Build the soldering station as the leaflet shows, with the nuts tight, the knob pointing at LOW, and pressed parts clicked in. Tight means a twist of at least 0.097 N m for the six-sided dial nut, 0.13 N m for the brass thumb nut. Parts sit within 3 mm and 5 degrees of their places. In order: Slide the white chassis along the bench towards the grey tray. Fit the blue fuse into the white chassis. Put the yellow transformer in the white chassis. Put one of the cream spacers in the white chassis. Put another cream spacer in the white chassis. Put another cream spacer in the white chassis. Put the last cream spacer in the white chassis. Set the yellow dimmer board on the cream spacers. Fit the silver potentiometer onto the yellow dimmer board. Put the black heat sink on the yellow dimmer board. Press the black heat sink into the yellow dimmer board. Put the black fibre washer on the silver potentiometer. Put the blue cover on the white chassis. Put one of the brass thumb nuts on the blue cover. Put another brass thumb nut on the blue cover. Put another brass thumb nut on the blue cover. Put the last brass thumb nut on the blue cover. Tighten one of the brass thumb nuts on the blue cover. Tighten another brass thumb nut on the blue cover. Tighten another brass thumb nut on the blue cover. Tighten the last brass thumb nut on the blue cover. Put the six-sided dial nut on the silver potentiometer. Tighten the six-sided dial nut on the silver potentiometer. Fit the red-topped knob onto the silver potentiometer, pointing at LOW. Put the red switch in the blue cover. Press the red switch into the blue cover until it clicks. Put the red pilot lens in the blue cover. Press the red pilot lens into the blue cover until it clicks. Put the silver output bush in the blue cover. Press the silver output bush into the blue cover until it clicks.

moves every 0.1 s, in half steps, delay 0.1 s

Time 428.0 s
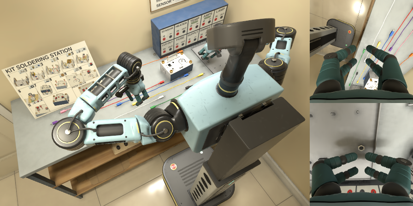C557 R570736484493599516409500459013t518485609i519515609m481515609r481485609e637664435 L471688375500600500428500569022t518518631i519481631m481481631r481519631e430640311

hold
R501510498
R501522498
R501532498
R501536498e490506505
R501526498
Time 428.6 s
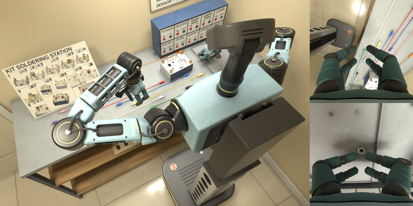C557 R570740484493599516409500459013t518485609i519515609m481515609r481485609e636665435 L471688375500600500428500569022t518518631i519481631m481481631r481519631e430640311

hold
hold
Rt500505500i500495500m500495500r500505500
hold
Rt500505500i500495500m500495500r500505500
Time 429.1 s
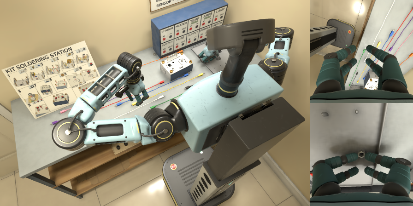C557 R570742484493599516409500459009t518488609i519513609m481513609r481487609e636665436 L471688375500600500428500569022t518518631i519481631m481481631r481519631e430640311

Rm500495500r500505500
Rt500499500i500501500m500495500r500505500
Rm500495500r500505500
Rt500501499i500498499m500499499r500500499
Rt500504498i500495497m500498497r500502497
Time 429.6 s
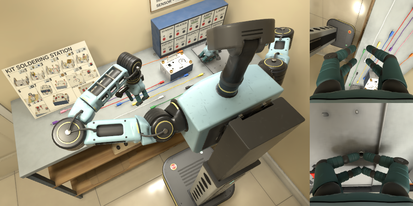C557 R570742484493599516409500459006t518489609i519511609m481507609r481493609e636665436 L471688375500600500428500569022t518518631i519481631m481481631r481519631e430640311

Rt500505497i500493496m500496495r500505495
Ri500493496
Rm500496497r500504497
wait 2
R500482500
R498464499
R487438494500498500500
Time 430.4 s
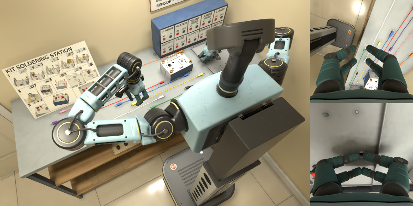C557 R570742484493599516409500459005t519490609i519511609m481506607r481494607e636665436 L471688375500600500428500569022t518518631i519481631m481481631r481519631e430640311

R470422488500494500500
R436424479500486500500
R400434468500478500500
R367444457499472502500
R347450450499468502500e400492539
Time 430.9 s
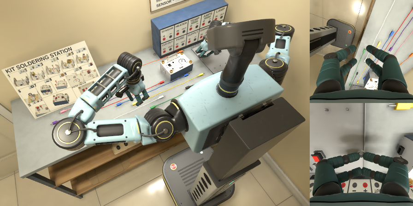C557 R562729482492599515411500454004t518490609i519511609m481506607r481494607e633662438 L471688375500600500428500569022t518518631i519481631m481481631r481519631e430640311

R342454447500466500500e388488536
R350456449502468501500
R375464458502472501500
R407472468501480503500
R444484480
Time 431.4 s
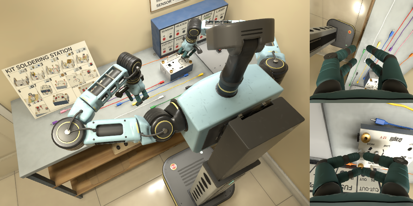C557 R533720473489599513423500436004t518490609i519511609m481506607r481494607e612661444 L471688375500600500428500569022t518518631i519481631m481481631r481519631e430640311

hold
R492496495
R499498497500498500500
R501498498
hold
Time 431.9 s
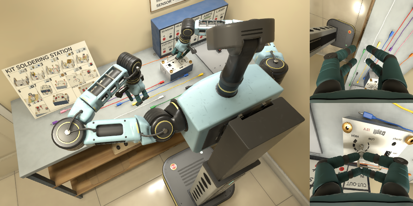C557 R525718470488598513427500432004t518490609i519511609m481506607r481494607e607660445 L471688375500600500428500569022t518518631i519481631m481481631r481519631e430640311

hold
R501504498501500503500
R503508499500500504500
R503512499t500504498i500492495
R503512499
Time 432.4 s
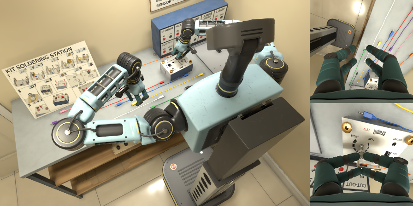C557 R525719470487598513427499432004t519490609i519511609m481506607r481494607e607661445 L471688375500600500428500569022t518518631i519481631m481481631r481519631e430640311

R501512498
R501512498
R501512498
R501514498
R501514498
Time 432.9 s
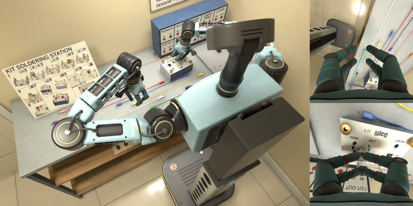C557 R525722470486598512427498432004t519489609i519510609m481506607r481494607e607662445 L471688375500600500428500569022t518518631i519481631m481481631r481519631e430640311

R501514498
R503514499
R503514499
R503512499
R501510498
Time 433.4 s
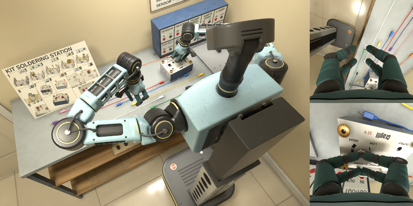C557 R525725470486598512427498432004t519489609i519510609m481506607r481494607e607663445 L471688375500600500428500569022t518518631i519481631m481481631r481519631e430640311

hold
hold
R503500499
hold
hold
hold
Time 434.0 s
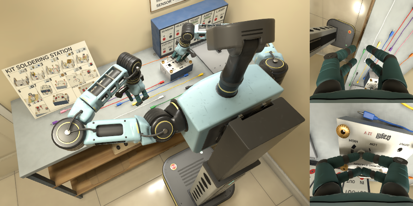C557 R525725470486598512427498432004t519489609i519510609m481506607r481494607e607664445 L471688375500600500428500569022t518518631i519481631m481481631r481519631e430640311

hold
hold
R504500500504522505500t500506497i500491493m500495497r500505497
R506500501508546505500t500508495i500488490m500492494r500508494
R512500503521580511500
R516498501532606513500t500508494m500492493
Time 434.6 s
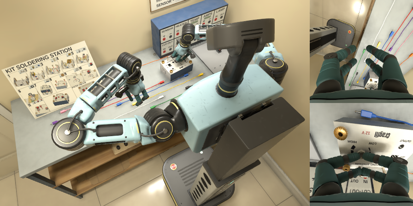C557 R526725471487598517418499443004t519490609i519510609m481506607r481495607e607664444 L471688375500600500428500569022t518518631i519481631m481481631r481519631e430640311

R519498500535624512500r500508494
R520498498530630512500
R521502497513632517500e463518498
R520504494500630526500e476520497
R520506491500630531500e479522496
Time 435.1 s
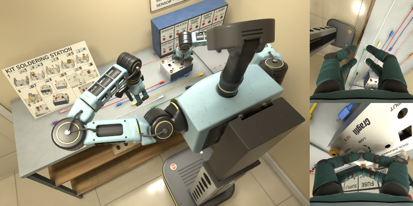C557 R530724471504593537402495521004t519490609i519511609m481505607r481495607e604666444 L471688375500600500428500569022t518518631i519481631m481481631r481519631e430640311

R519504488505630526500e474522496
R514504485507634511500e448522493
R511502483503638499500t500507497i500486489m500492494e425518491
R507504481487644490500e414496491
R505502480475648491500e417480493
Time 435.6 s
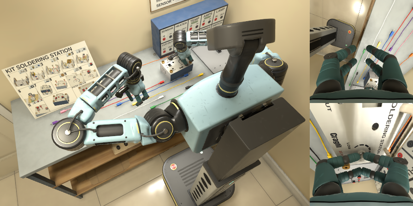C557 R533724468524593527457485589004t519490608i519511610m481505607r481495607e597670443 L471688375500600500428500569022t518518631i519481631m481481631r481519631e430640311

R501502479474648496500e436476493
R498502480481646500500e461488495
R496504481491642504500e488504497
R492504483499640506500e514514500
R489506484512640515500e548520506
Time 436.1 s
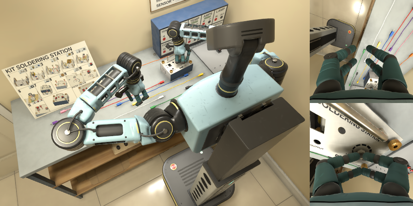C557 R533724464529594484551499586004t519490609i519510609m481505607r481495607e587667442 L471688375500600500428500569022t518518631i519481631m481481631r481519631e430640311

R488508485523636519500t500506496i500490492m500494495r500506495
R487508490529618518500t500502499i500496498m500498499r500502499
R491508492527592514500t500499500i500501500m500501500r500499500
R496504495510540506500t500496500i500504500m500503500r500497500
R503502499493490500500t500494500i500506500m500505499r500495499
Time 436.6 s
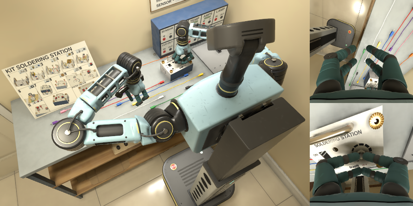C557 R530725462505599486597499523005t519489609i519511609m481507608r481493608e598670443 L471688375500600500428500569022t518518631i519481631m481481631r481519631e430640311

R510498504478438491500
R515494507467400484500t500498500i500502500m500504500r500495500
R515492510471378482500m500504501r500496501
R514494511482368484500t500501500m500503502r500496502e433474494
R513494513493364489500m500503502e460476496
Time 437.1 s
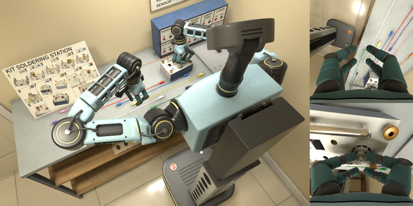C557 R532725463522595478574499567015t519484609i519516609m481513607r481487607e591670443 L471688375500600500428500569022t518518631i519481631m481481631r481519631e430640311

R512496515503362492500e487476502
R508498517518358494500e516476508
R504498519527354498500e542476512
R501500517527354505500e562474515
R497500517518358509500
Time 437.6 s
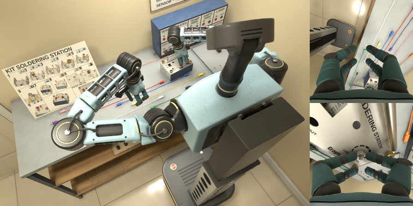C557 R533725467532594514486489599014t519485609i519516609m481515609r481485609e589665443 L470688375500600500428500569022t518518631i519481631m481481631r481519631e430640311

R494500513504362505500
R490498513496368495500
R486496510497372479500
R484496507505374470500e515476502
R483496504508372472500e522476502
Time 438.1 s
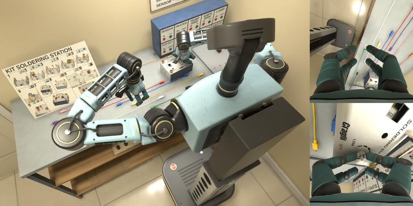C557 R531725471508593536413489548014t519485609i519516609m481515609r481485609e601661445 L471688375500600500428500569022t518518631i519481631m481481631r481519631e430640311

R483498501503370480500e535480501
R484500499490368486500e540486499
R483500497481366488500e539490498
R485500493486366492500e537496497
R486500489499366494500e538500495
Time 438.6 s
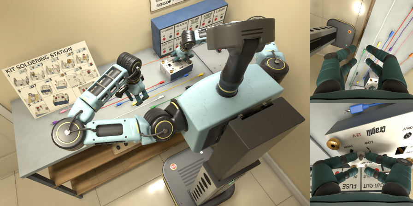C557 R527725471488594531408501461014t519485609i519516609m481515609r481485609e607657445 L471688375500600500428500569022t518518631i519481631m481481631r481519631e430640311

R488498485511368497500e538498495
R490498482518370497500
R494498480515368495500
R498498480511368490500
R500500481510366485500
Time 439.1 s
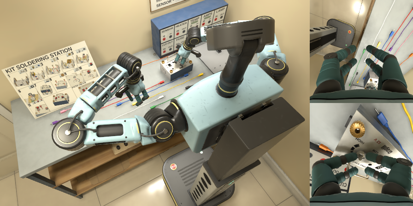C557 R524725468470594516474507404014t519485609i519516609m481515609r481485609e614657444 L471688375500600500428500569022t518518631i519481631m481481631r481519631e430640311

R501502479510368480500t500505500i500495500m500495500r500505500
R503502480511384479500e466496505
R503502483513408480500t500505500i500495500m500495500r500505500e469490504
R504502490511442486500t500499500i500501500m500495500r500505500
Rm500495500r500505500
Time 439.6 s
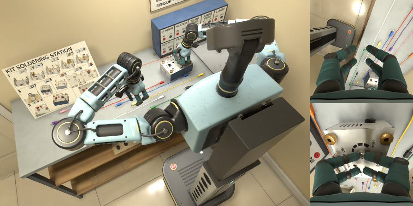C557 R524725464477597500551512415006t519489609i519512609m481510609r481490609e610657445 L471688375500600500428500569022t518518631i519481631m481481631r481519631e430640311

Rm500495500r500505500
Rt500502499i500496499m500499499r500501499
R503500499500498500500t500504498i500494497m500498497r500502497
hold
hold
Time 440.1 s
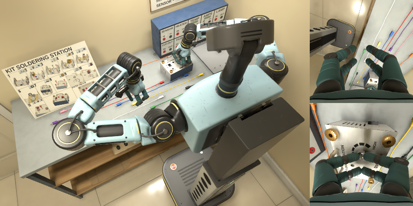C557 R524726464479598500558512420006t519489609i519511608m481507608r481493608e609656445 L471688375500600500428500569022t518518631i519481631m481481631r481519631e430640311

Rt500503498i500496498m500497498r500502498
Rt500504498i500495497r500503498
Rm500496498
R501500498499504502500t500505497i500494496m500496497r500504497
R500498500496520507500
R500498504491544511500i500493496m500495497r500505497
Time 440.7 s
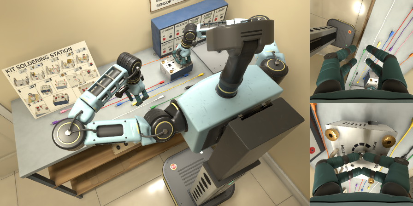C557 R524726464479598500558512419006t519489609i519511608m481506608r481494607e609656445 L471688375500600500428500569022t518518631i519481631m481481631r481519631e430640311

R499496509488576519500
R499496513490604524500t500506496i500491495m500494496r500506496
R501496517492622524500e526500495
R503498518493630519500t500507495i500490493m500493494r500507494e513494498
R506498518489632514500
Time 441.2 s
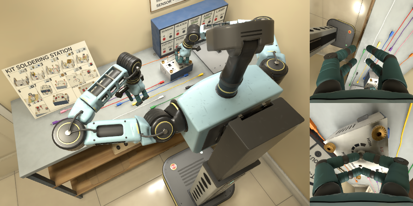C557 R524725466470595508510511401005t519489609i519511609m481506607r481494607e613657444 L471688375500600500428500569022t518518631i519481631m481481631r481519631e430640311

R506500518485630509500t500508495i500489493m500492494r500508494
R508502517484630507500
R512502515488632504500
R517500511500634507500e460502503
R517498506514636511500t500507495i500488492m500492494r500508494e460498503
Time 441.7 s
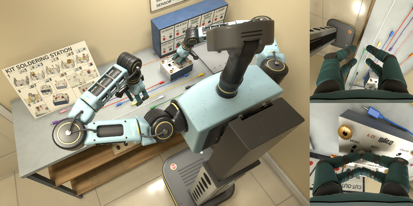C557 R525725470479595524428502430005t519490608i519511609m481505607r481495607e611657445 L471688375500600500428500569022t518518631i519481631m481481631r481519631e430640311

R520498503519636512500e454504502
R521500501514634511500e452510501
R520502498503632518500e465516499
R519504496495628527500e479520499
R519504493498628529500e482522498
